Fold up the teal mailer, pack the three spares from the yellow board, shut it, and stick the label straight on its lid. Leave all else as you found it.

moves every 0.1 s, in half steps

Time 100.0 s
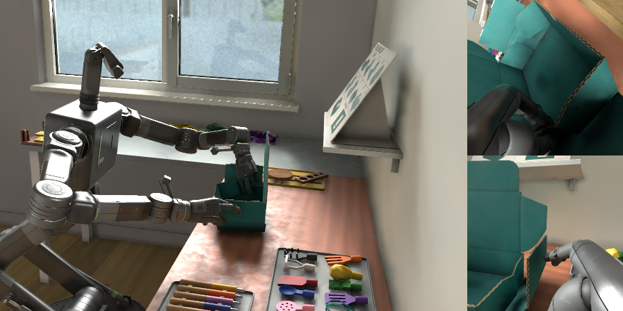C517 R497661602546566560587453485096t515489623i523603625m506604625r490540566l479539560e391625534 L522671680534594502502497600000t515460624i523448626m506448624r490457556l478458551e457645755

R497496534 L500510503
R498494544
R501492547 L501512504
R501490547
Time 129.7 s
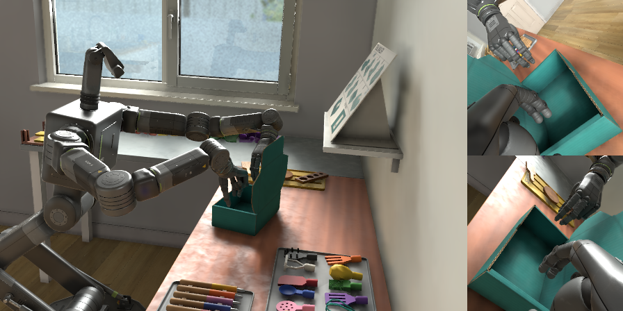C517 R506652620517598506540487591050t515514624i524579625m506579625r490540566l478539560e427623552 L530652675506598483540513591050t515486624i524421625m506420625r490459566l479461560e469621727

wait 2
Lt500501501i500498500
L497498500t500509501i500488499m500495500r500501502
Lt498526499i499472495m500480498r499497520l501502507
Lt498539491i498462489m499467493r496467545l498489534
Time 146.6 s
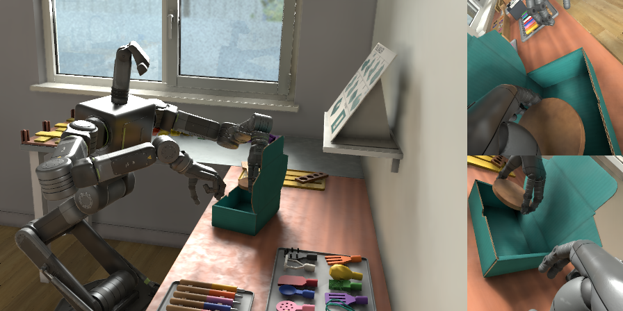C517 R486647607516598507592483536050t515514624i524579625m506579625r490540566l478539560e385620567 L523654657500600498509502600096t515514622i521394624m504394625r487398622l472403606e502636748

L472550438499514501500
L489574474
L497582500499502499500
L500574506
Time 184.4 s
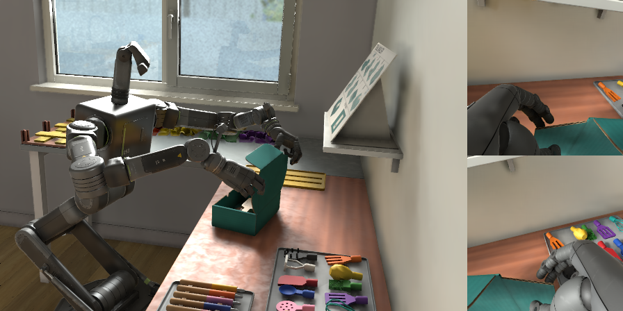C517 R521635603545571554577499437028t515526625i524569625m506569626r490540566l479539560e406620571 L553635675489571430401501516028t515474624i524432625m506432625r490460566l479461560e498630778

hold
hold
R496498501500502500500t500506500i500496501m500494500 L496498501500498500500t500494500i500505500m500504500
R494496503500504500500 L494498503500496500500
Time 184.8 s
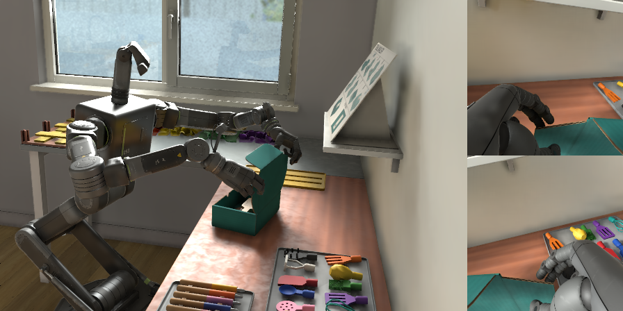C517 R521636603546571554577499436024t515528625i524567626m506566626r490540566l479539560e405620571 L553635675490570430401501515023t515472625i524434625m506433625r490460566l479461560e498630778

R491496506500504500500t500506500i500495500m500494500 L493498504500496500500t500494500i500505500m500504500
R490496504500504500500t500505500i500493500m500494500 L493498504500496500500t500495500i500505500m500504500
R491498503501506499500t500505500i500493500m500494500 L493498504500496500500t500496500i500505500m500504500
R493498504t500505500i500494500m500494500 L494498503500496500500t500496500i500505500m500504500
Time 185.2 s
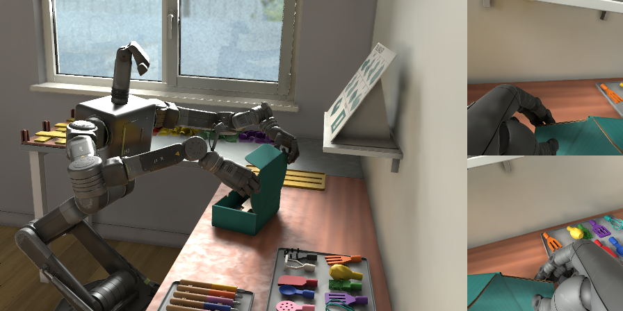C517 R520635603548570552575499433010t515534625i524560626m506559626r490540566l479539560e404620571 L552635676492570430401501513012t516466625i524440625m506438625r490460566l479461560e498630779

R494498503500504500500t500505499i500493499m500499499 L496500501500496500500t499496500i500505500m500505500
Rt500505499i500493499 Lt499495500i500505500m500504500
Rt500505500i500494500 Lt500495500i500505500m500505500
Ri500496500 Lt500495500i500506500m500505500
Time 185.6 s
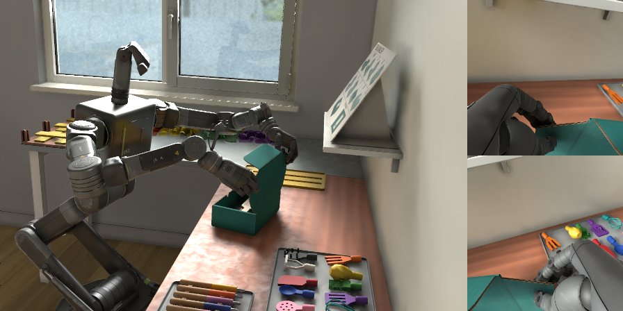C517 R519635604548571552574499433002t515539624i524553626m506559625r490540566l479539560e404620571 L552635676493571429401501511003t515461625i524445626m506442625r490460566l479461560e498630779

R499498501t500501499i499498499m500499500 Lt500499500i500501500m500501500
R496498504500502500500t501508496i498495497m499495498r500500498l500500498 L493498501500496500500t501491497i499503498m500503498r500500499l500500499
R486500514499516499500t502516493i497492496m499492497r500500497 L479500501499484499500t502484493i498506496m500506496r500500497l501500497
R476500524500532497500t503517493i498491496m499492496l501500497 L466500503497468497500t503480491i498508496m499509495
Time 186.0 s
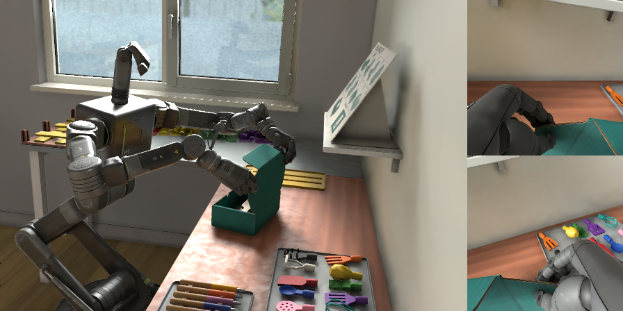C517 R519635604550571550571499430000t515541623i523553625m506557624r490540565l479539558e404620571 L551636676496570429400501507000t515459624i524447625m506443625r490460565l479461559e497630780

R470500532500540494500r500500497 L458500503497460497500t503483492r500500497
R472500534500542494500i498491496m500492496r500500497l501501497 L455498500496458496500t503483493i498509497m499511495r500500497l501499497
R477500537500542494500r500500497e535502513 L458500494496458496500
R484502538500542494500m500491496r500500497l500500498 L460500488496458496500t505484494r500500497e513508456
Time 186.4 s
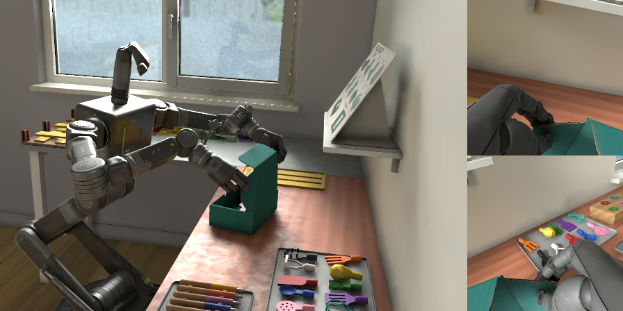C517 R514636608564569533549496413000t514542623i523553625m506558624r490540561l479540555e406621571 L545636677518569430402504479000t513457623i524447625m506442625r490460561l479460555e497632778

R486504542501542493500i498490496r500500497l500500498 L460502483494458497500t505485494i497510496r500500497l500500498e516508445
R487506547501540490500 L459504479493460493500
R487510549497536486500t503513495i497487495m499493497r500501497l500501498 L455510477490464490500i496513495r500499497l500500498
R488514551496536482500 L452514474489464486500
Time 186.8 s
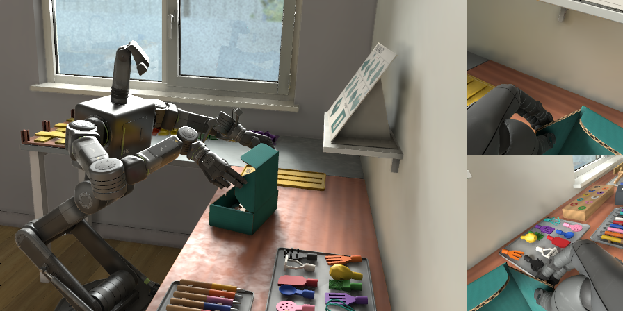C517 R511636615577563510519492402000t516542623i524555626m506554623r491540558l479540553e417623576 L538636675543563435414507450000t515458623i523444626m506446624r491460558l479460553e500635768

R494516554497536480500m500496498l500501498 L456516470486464486500i497515494m500507497l500499498
R498520552499534482500t501515494i497487495m500497499r499501499 L461518469486466486500
R494528545494524477500 L462528476486476480500t501483493i498514494m500504498r499499499e496528445
R484538535489512469500t499516493m500500501r499502499l500501499 L460536488485488473500e489538477
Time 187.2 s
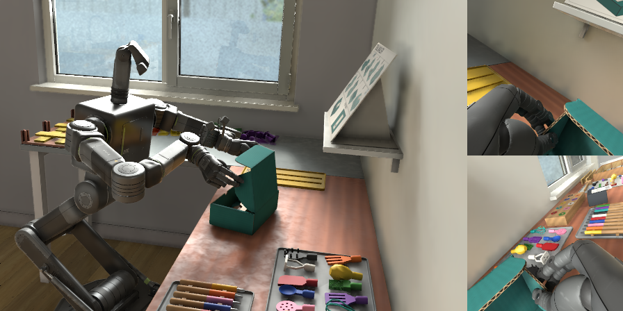C517 R509638622585552493498490401000t518541624i524557627m506553623r490541557l479541551e429628586 L532638672562552441427510433000t518459624i525442627m506447624r490459557l479459551e500641755

R479544527485502465500e497570517 L463542497483498466500e477560506
R476548524483498463500t497515494e482590515 L466546500483502463500t498483493r500498499l500499500e465582515
R479550521483496463500e472596517 L470548501485504462500e455588522
R482548518482496465500e467588518 L473548501485504462500e450584524
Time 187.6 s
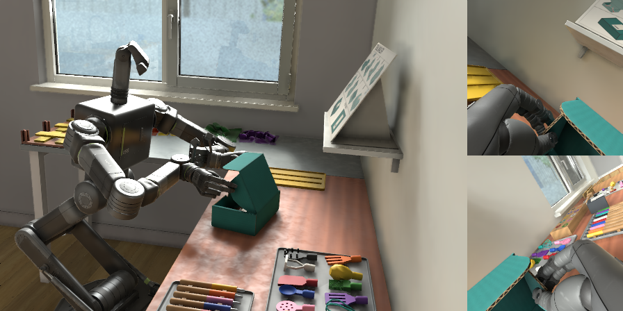C517 R505645625595527486491481402000t518541623i524559627m506554624r490543556l478542551e427643588 L527645673574528438433519429000t518458624i525441627m506446624r490457556l478458551e494654757

R483548517482496465500e465582518 L475548503485504462500e449576525
R483546514483496466500t496514494e465570518 L477546503485504465500t497484493m500504498e452564522
R484542510486496472500e463560514 L482542504487504470500e453554524
R486534506487496479500e466546511 L486534506492504477500e460542522
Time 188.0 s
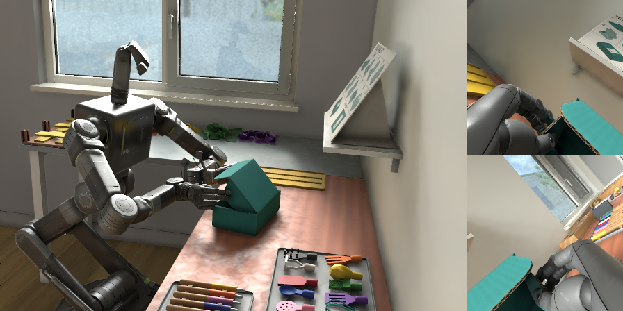C517 R501653626599501484485473405000t517541623i524559627m506554624r490543556l478542551e420657591 L523653675577500436439528426000t517458624i525442626m507446624r490457556l478458551e485667761

R491520506492496489500e477528506 L491520503496504487500e476524515
R497508506 L494508500
hold
hold
R499502504501498501500t496512495m500501500 L496502499503502500500t498489496i497511497m499503499
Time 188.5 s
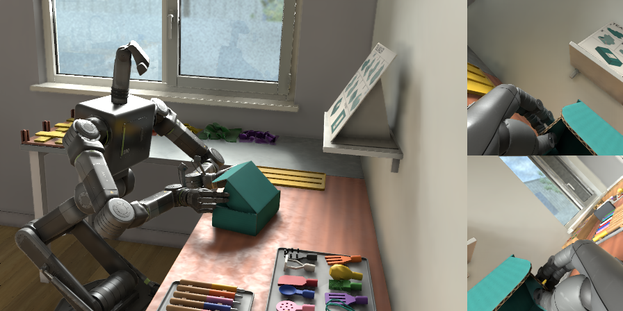C517 R500654626599496485485471406000t517541623i524558627m506554624r490543556l478542551e417661592 L522654676577496436439529426000t517458624i525442626m507446624r490457556l478458551e482670763

R499502501501500501500t495509497i497486495m500502501e493512504 L494502500504502499500t499497499i499503499m500501500e490510507
R499502501503500500500t495507497m500503501e489518508 Lt500501500i500499500m500499500e486514508
R499502501t496505498i498488496m500498499e489520508 L494502503504502499500t500501500i500499500m501498500e484516510
R499502501503500500500t497504498i499489496m500498498e489518508 L494502503504502499500t500502500i500498500m500498500e486512508
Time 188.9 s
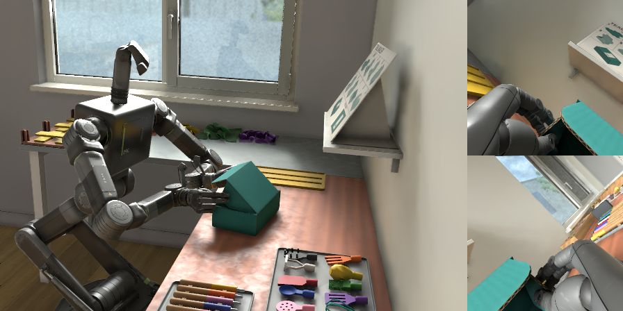C517 R499654625599496484484473405001t515540624i524557626m506556625r490543556l478542551e415663593 L522654676576497435439530427003t516460624i525440627m507444624r490457556l478458551e480672764

R497502500i499490497m500498499e490518507 L493502504504502499500t500502500i500498500m500497500e484514510
Ri498491497 L477502511t500507500i500495499m500494500r500501502l500501501e476520513
Rt498505498 L463502520501502499500t499511500i499493498m500490500r500502504l501502503e474518520
Rm500501500 L460498528504508501500m500492501r500503505l501502506
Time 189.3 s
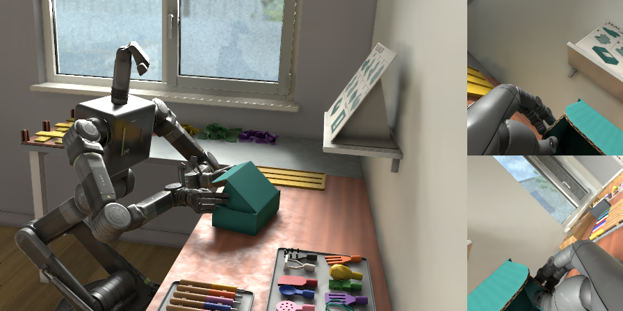C517 R499654625599496484483474405001t515539624i524556626m506554624r490543556l478542551e413665594 L518655678575498434438532428014t516466624i525435626m507438624r490458557l478459552e476675767

Rt498505498l500500501 L470496530508518503500i499498499r500501506l501502504
Ri498493497 L489494528513528507500r500501504l500500502
L506490525516534507500t500501500i500502500l500500502
Rr500500501 L514486523517536509500r500500502l500500502
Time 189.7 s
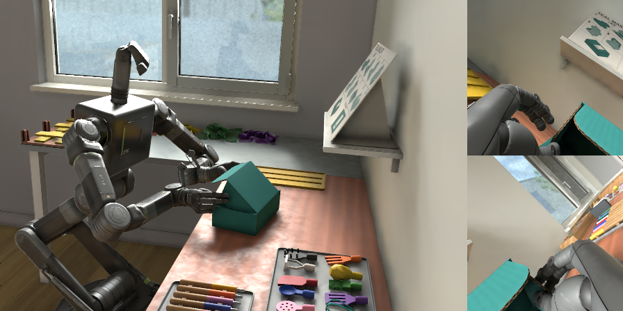C517 R499654625599496484484474405002t515539624i524556626m506555623r490543556l478542551e413665594 L515655683563506423426534442023t515472624i524433625m507434625r490460563l478461556e476669781

Rt498504499l501499500 L515488521517536509500r500500502
L515488521517536509500r500500502l500500502e511414582
L515488521517536509500r500500502e505410579
L515488521517536509500e498410572
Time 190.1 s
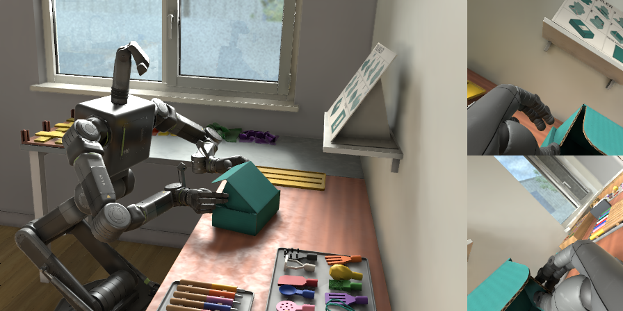C517 R499654625599496484484474405002t515539624i524556626m506555623r490543556l478541551e413665594 L517653686542519411413535466023t515472624i524434625m507434625r490460565l478461559e478653797

L515488521517536509500e490414566
R500502500500500500500 L517488520517536509500
L515488518517536509500
L515490518517536509500
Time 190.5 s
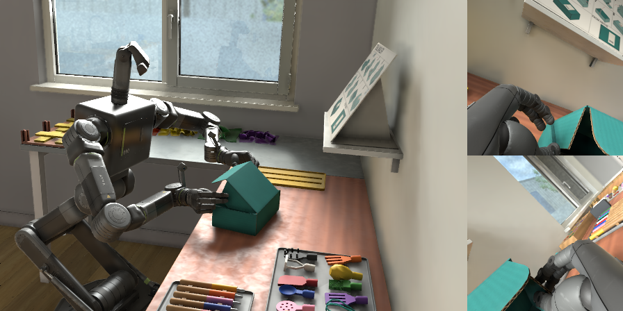C517 R499654625599496484483474405002t515539624i524556626m506555623r490543556l478541551e413665594 L519652690522530407406532488023t515472624i524434625m507434625r490460566l478461559e476638809

L514490517517534509500
L510492513511522506500
hold
hold
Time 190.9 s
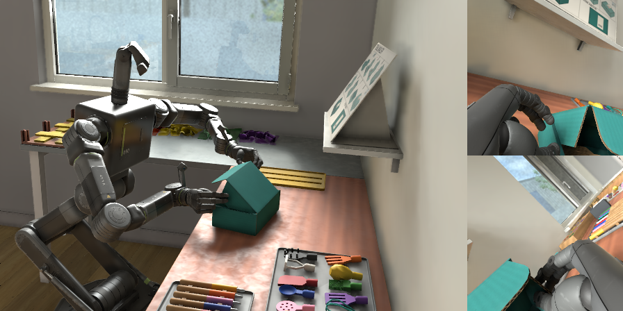C517 R499654625599496484483474405002t515539624i524556626m506555623r490543556l478541551e413665594 L521651693502539408404528509023t515472624i524434625m507434625r490460566l478461559e474630813

hold
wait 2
L499498496
hold
hold
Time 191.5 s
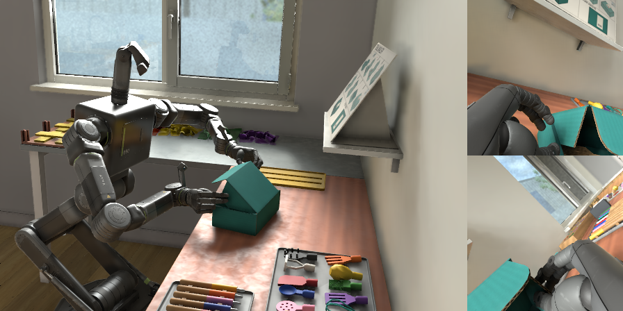C517 R499654625599496484484474405002t515539624i524556626m506555623r490543556l478541551e413665594 L521651692503539408404528509023t515472624i524434625m507434625r490460566l478461559e474630812

hold
L500482492511502503500t500504500i500497500m500497500
L500468486523502506500t500510500i500491500m500491500
L499456482532504507500t500515500i500486500m500486500
